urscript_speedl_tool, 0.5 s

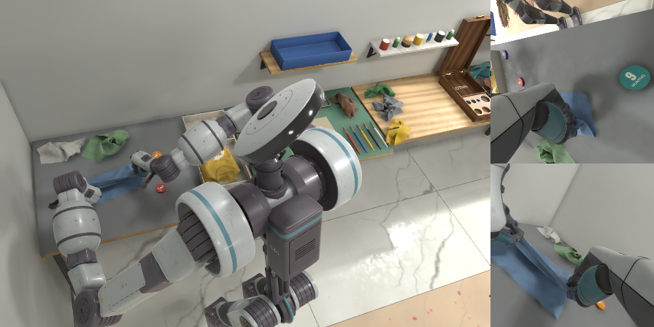R -294 1470 1067, -18 97 18, -65 -26 71, 0, tips 21 53 152, 31 65 156, 6 55 151. L -508 1474 973, -48 58 66, -76 -65 2, 0, tips 18 -50 153, 30 -61 154, 6 -58 153. Base. Camera 1531, 8 78 61, 99 -10 0

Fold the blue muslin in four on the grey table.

speedl(in_tool([0.001, -0.004, 0.001, 0.00, 0.00, 0.00]), a=5) # right
rq_move(255) # right
set_thumb([0.000, 0.000, 0.000]) # right
set_index([0.000, 0.000, 0.000]) # right
set_middle([0.000, 0.000, 0.000]) # right
speedl(in_tool([0.004, -0.003, -0.003, 0.04, 0.00, 0.03]), a=5) # left
rq_move(255) # left
set_thumb([0.000, 0.000, 0.000]) # left
set_index([0.000, 0.000, 0.000]) # left
set_middle([0.000, 0.000, 0.000]) # left
set_base([0.000, 0.000, 0.000])
